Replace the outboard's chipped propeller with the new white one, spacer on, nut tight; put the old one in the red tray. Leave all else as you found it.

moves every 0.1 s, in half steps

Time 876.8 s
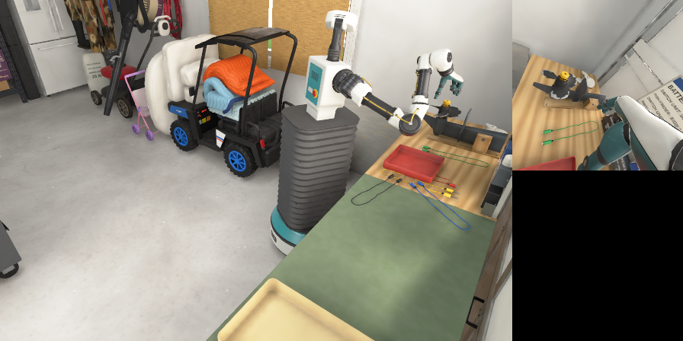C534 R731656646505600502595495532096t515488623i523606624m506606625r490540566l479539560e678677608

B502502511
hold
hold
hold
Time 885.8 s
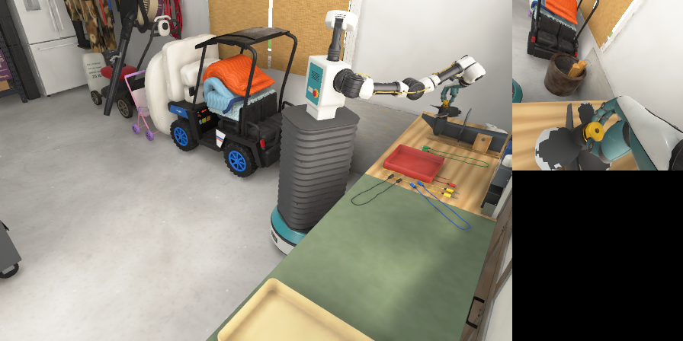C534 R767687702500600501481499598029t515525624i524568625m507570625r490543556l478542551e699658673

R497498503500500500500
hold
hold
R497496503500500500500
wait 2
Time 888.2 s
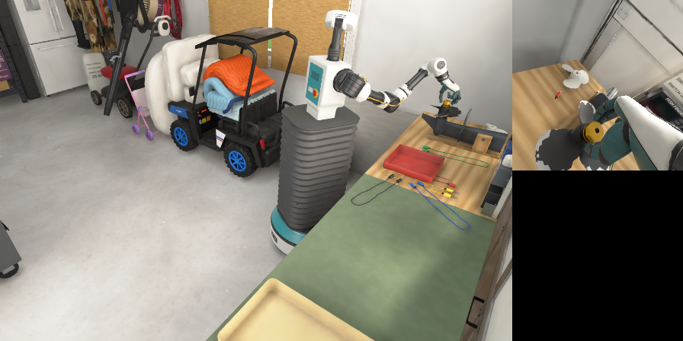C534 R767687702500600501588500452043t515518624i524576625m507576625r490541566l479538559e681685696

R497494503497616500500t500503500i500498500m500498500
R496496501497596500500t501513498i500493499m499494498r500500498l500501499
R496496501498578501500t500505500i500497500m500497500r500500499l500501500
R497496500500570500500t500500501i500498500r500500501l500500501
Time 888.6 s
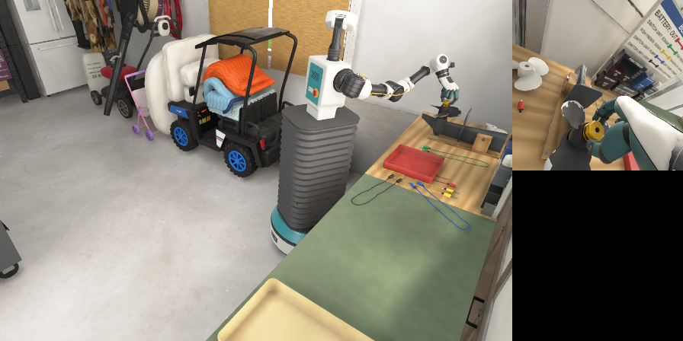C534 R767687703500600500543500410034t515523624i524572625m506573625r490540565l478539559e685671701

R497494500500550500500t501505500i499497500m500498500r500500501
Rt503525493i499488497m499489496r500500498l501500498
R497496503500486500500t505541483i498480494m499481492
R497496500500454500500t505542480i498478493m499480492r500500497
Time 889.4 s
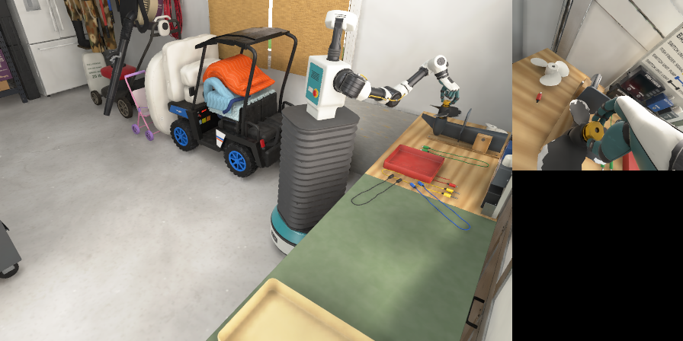C534 R767687702500600500579500439029t515525624i524570625m506570625r490540560l479539555e683679699

R497496500502376499500t502524492i498487497m500489496l500500498
R498496501499372498500t502520494i499490497m500491497r500501497l500501498
R498496501499368498500t501517495i499491498m500493498l500501498
R498496501500368500500t501516496i499492498
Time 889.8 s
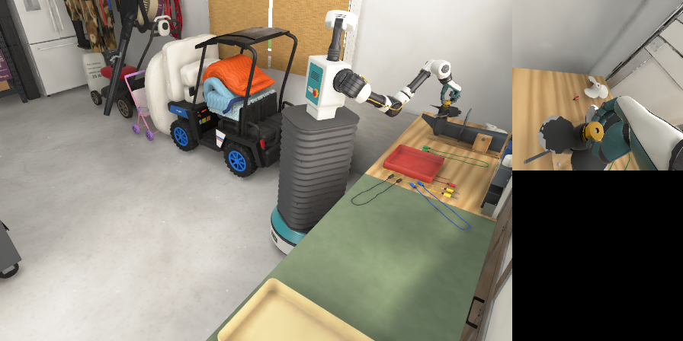C534 R767687702500600500598500519030t515524624i524569625m506570625r490541557l479540552e683689690

R498496501500368500500t501519495i498491498m500492498r500501499l500501499
R497496503500368500500t502525492i498488497m500490497
R497496503500368500500t502530490i498486496m500488496r500501499l500501499
R497496503501372502500t502531489r499501499
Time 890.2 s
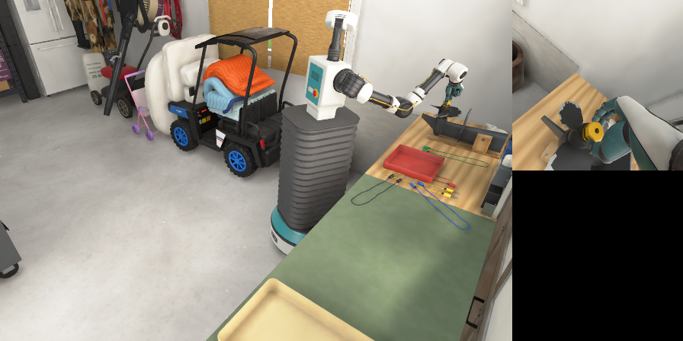C534 R767687702501600499549500587030t515524624i524569625m506569625r490542556l478541551e691684675

R497496503501398502500t502532489i498485496m500487496
R497496503501426502500m500488496r500501499
R497496503501444502500t502531490
R497496503501450502500t502529490i498487496m500489496r500501500
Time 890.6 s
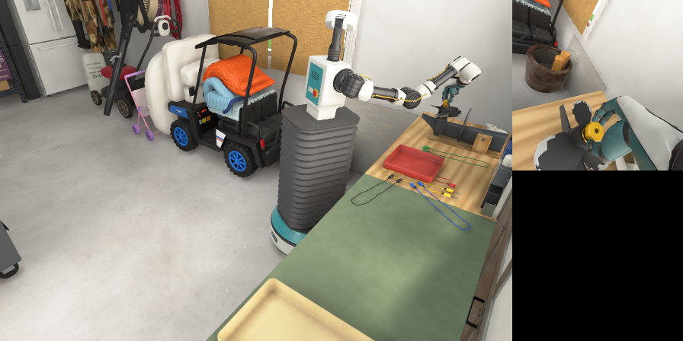C534 R767687702500600500501500600030t515524624i524569625m506569625r490543556l478541551e697670672

R497496503500452500500t501525493i499489497m500491497
R497496503500464500500t500511498i499495499m500496499
Rt499500500i500501500m500501500
R497496503498506501500t499498500i500502500m500503500
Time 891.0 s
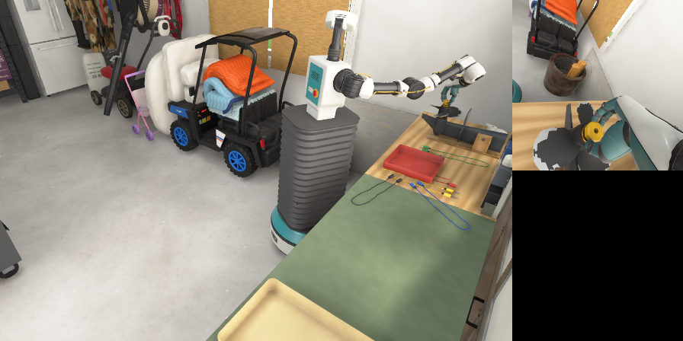C534 R767687702500600501481499598032t517522625i524569625m506569625r490543556l478541551e699657674

R496496501498530501500t499496500i500504500m500505500
R494498499498544501500t499495499i500506500m500505500r500499502l500499502
R493498501500548500500t499496499i500504500m500504500r500497504l501498505
R493496501500548500500t499498500r500498506l500499504
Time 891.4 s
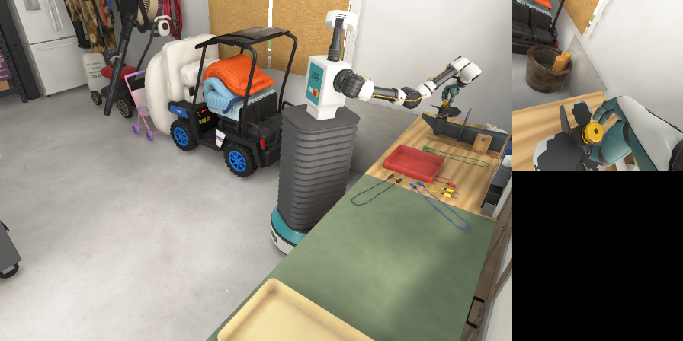C534 R767687703500600500509500600043t515517624i524575625m506575625r490541559l478540554e697669672

R496496501500560500500t499500500r500499503l501498503
R496498501500586500500t500501500r500500502l500499504
R497498503500610500500t500501500r500500502l501500504
R497496503500624500500
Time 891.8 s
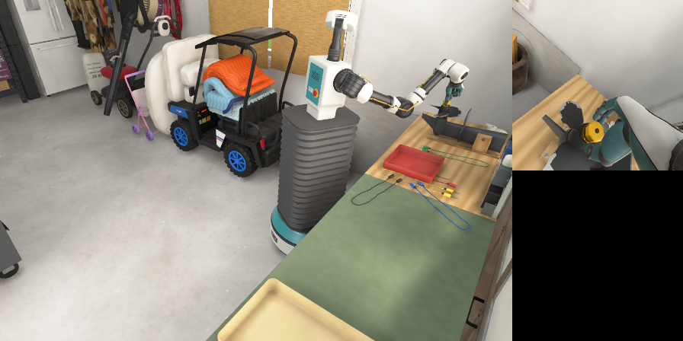C534 R767687702500600500563500577043t515517624i524575625m506576625r490541563l479539558e691683674

R497494503500628500500r500500502
R497496503500632500500r500500502l500500501
R497498503500630500500r500500502
R497498503498630501500r500500502
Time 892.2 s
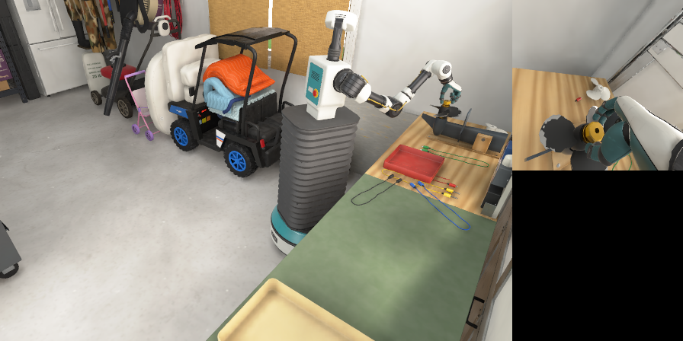C534 R767687702500600502600500502043t515517624i524575625m506576625r490541565l479539560e683689688

R497496503498632501500
R497494503496628501500
R497494503496622501500t500501500
R498494501497604500500t501510499i499496500m500496500r500500499l500500499
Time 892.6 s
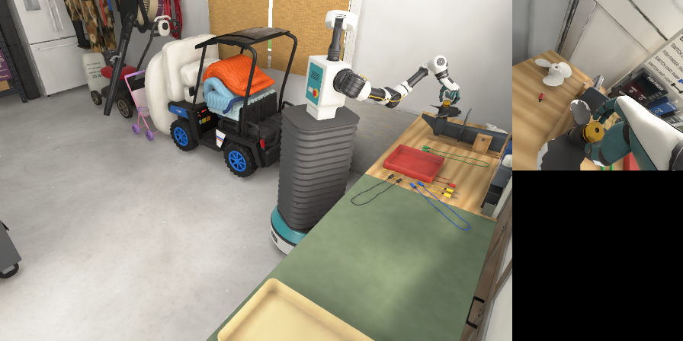C534 R767687702500600500569500428042t515518624i524575625m506575625r490540566l479539560e683680699

R498494501499586498500t500501500i499500500m500500501r500499500l501500500
R498496501500574500500t501512498i499494499m500494499r500500499l500500499
R496496501500558500500t500503500i500498500m500498500r500500501l501500500
R494496499500534500500t501511498i500494499m500494498r500501498l500500498
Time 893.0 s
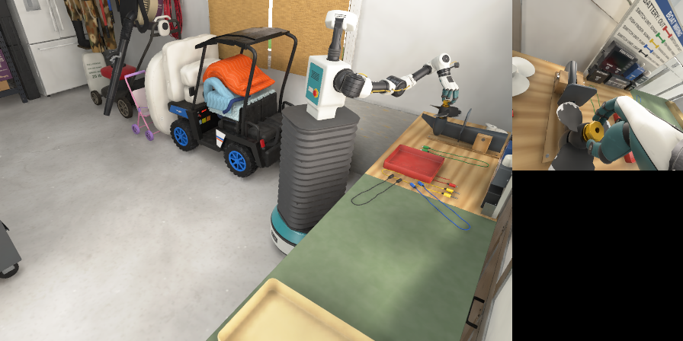C534 R767687703500600500530500405033t515523624i523572625m506572625r490540566l479539559e687664701

Rt500497501i501501501m500501501r500500501l500500501
R497496500t500496501l500500501
Rt500496501i500502501
Ri500501500
Rt500506500i500494500m500494500
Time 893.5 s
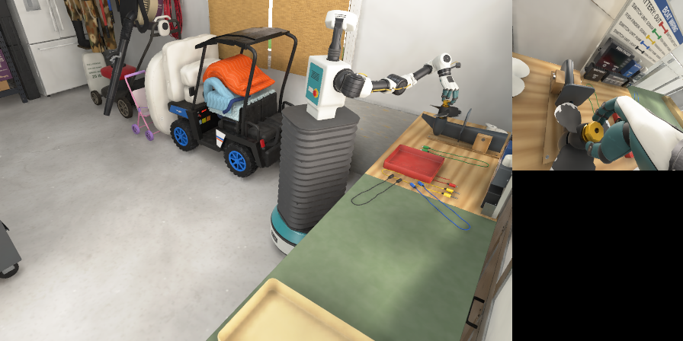C534 R767687702500600500528500404038t515520625i524573626m506573626r490540566l479539560e687662701

Rt501511498i499493499m500494498r500500499l500500499
R497496503500498500500t500505499i500495499m500496499r499500500l501500500
R497496503500478500500t501510498i499495499m500495498r500500499l500500499
R496496501500452500500t502520495i499490498m500490497r500500497l500500498
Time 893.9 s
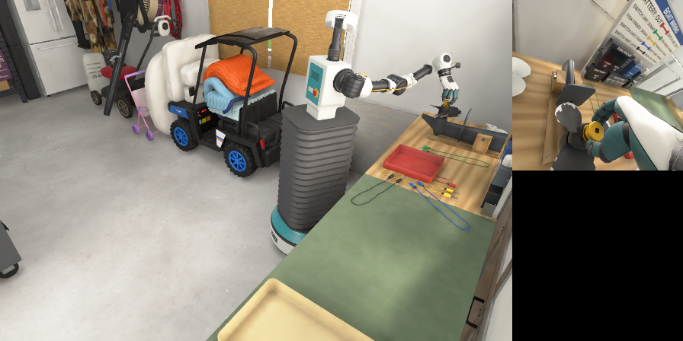C534 R767687702500600500532500405032t515523625i524570626m506570626r490540566l479539559e687664701

R496496501499434498500t503530490i498485495m499485494
R496496501499422498500t503530489i498484495m499485494r500500497l501501497
R496496501500406500500t502529491i498485496r500500497
R497496500500386500500t501527491m500486495l501501498
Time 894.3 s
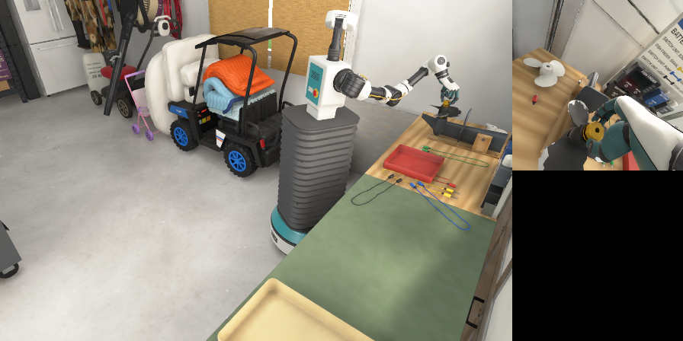C534 R767687703500600500574500433029t516525624i524569625m505570625r490540562l479540556e683679699

R497496500500376500500r500500497l500500498
R497496500499370498500t501525492i498487496m501487496l500500498
R497496500499368498500t501523493i498488497m501489496r500501497l500500498
R498496501500368500500t500521494i499489497m500489497l500501498
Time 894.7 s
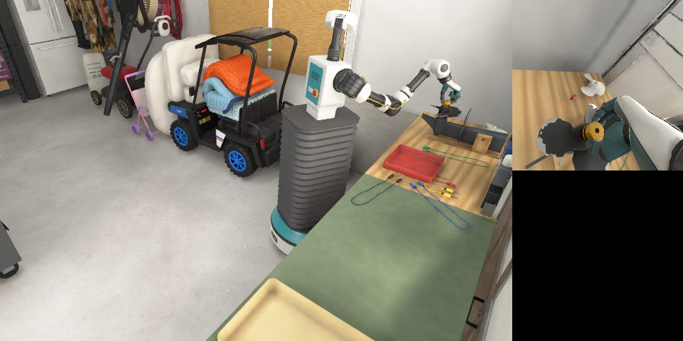C534 R767687702500600500600500500030t516524624i524569625m506569625r490540559l479540554e683689689

R498496501500370500500t500520495i499490498m500490497r500501498l500501498
R498496501500368500500
R498496501500368500500t500520495i499491498m500491497r500501499l500501499
R498496501501374502500t500519495i499492498m500492497
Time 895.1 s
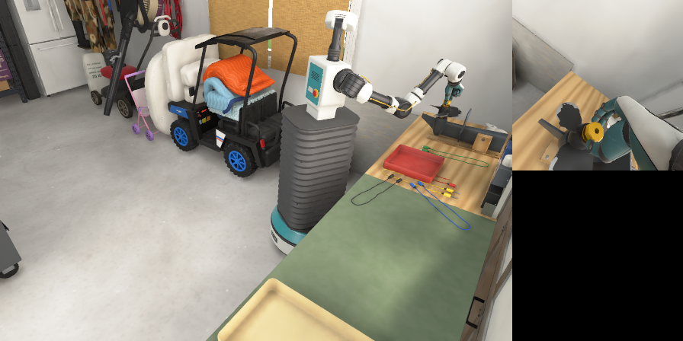C534 R767687702500600499565500576030t515523625i524568626m506569625r490541557l478541552e691683675

R497496500503402500500t500518495r499501499
R496496501503430500500t499517496i498493498m500493498r499501499
R497496503501446502500
R498496501498450501500t499520495i498492498m500492498
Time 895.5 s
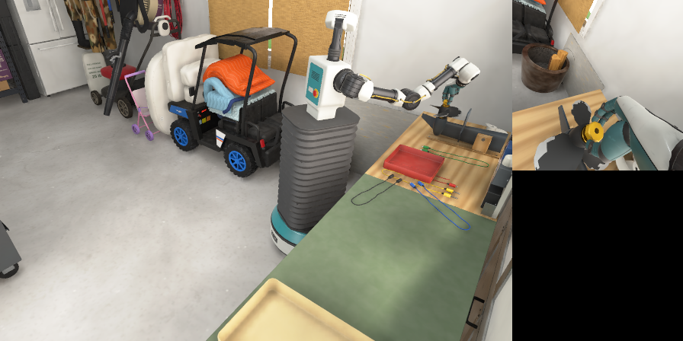C534 R767687702501600501509499600030t516523625i524568625m506569625r490542556l478542551e697669672

R498496501498452501500t499519495i499492498m500493497
R497496503500466500500t499508498i500497499m500497499
Rt500499500i500501500m500501500
R497496503500510500500t499497500i500503500m500503500
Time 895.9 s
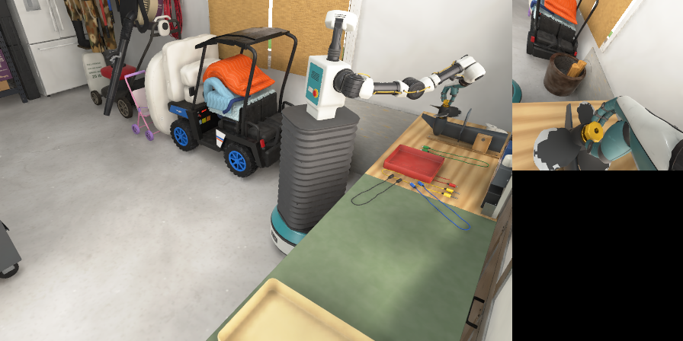C534 R767687702500600501481499598032t517522625i524569625m507569625r490543556l478542551e699657674

R496496501498530501500t499496500i500505500m500505500
R494498499498544501500t499495500i500506500m500506500r500500503l501498502
R494496499500548500500t499497500r500499504l500499503
R494496499500548500500t499499500r500498507l501498505
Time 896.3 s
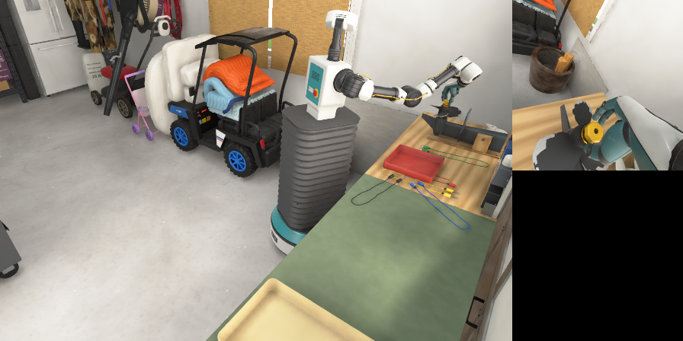C534 R767687703500600500505500600044t516517625i524576625m507575625r490542558l478541553e697669672

R494496499500558500500l500499504
R496496501498584501500t500501500r500500503
R497498503500610500500r500500502l500500502
R495496504500626500500r500500502
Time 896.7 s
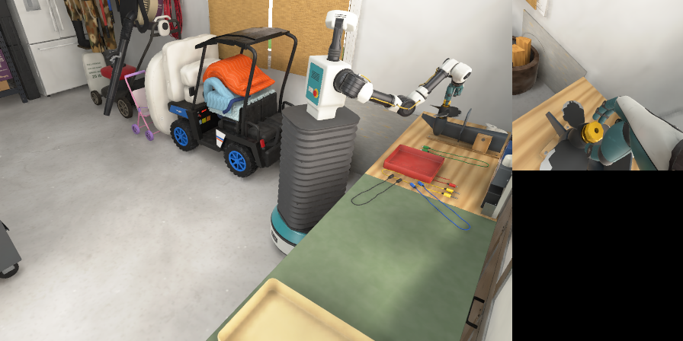C534 R767687702500600500555500584044t515517625i524576625m507576625r490541564l478540557e691683674

R497496503500630500500l501500502
R497496503500632500500r500500502
R497496503500632500500
R497498503497630500500
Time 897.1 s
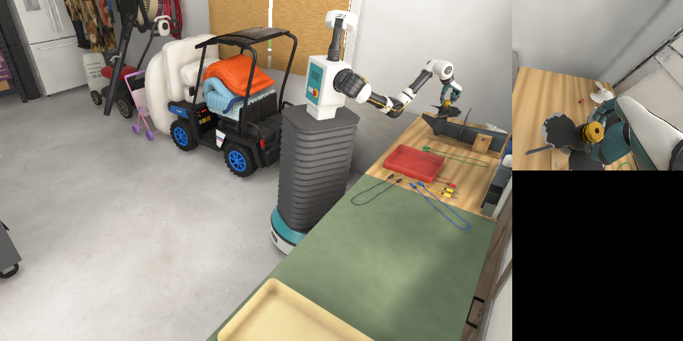C534 R767687702500600501597500523043t515517625i524576625m507576625r490541566l479540559e683689689

R498496501497630500500
R497496503496628501500
R497494503498622501500t500502500i499499500m500499500
R497494503497602500500t500509499i499496500m500496499r500500499
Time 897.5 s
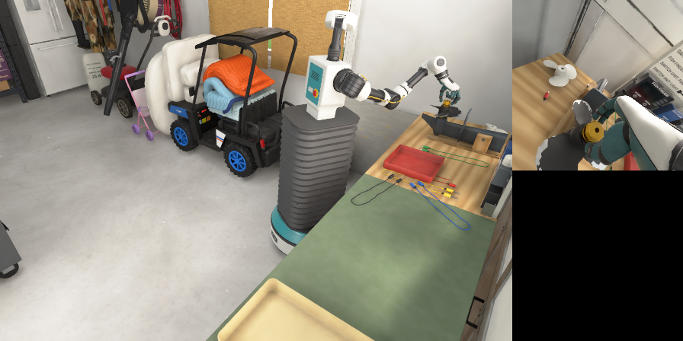C534 R767687702500600501575500434043t515518625i524576625m507576625r490541566l479540559e683680699

R498496501497584500500t500502500i500499500m500499500r500499500
R498496501500574500500t500510498i500494499m500494499r500500499l500500499
R497494500500560500500t500499500i500495500m500496500r500500501l500499500
R496494498500534500500m500495500
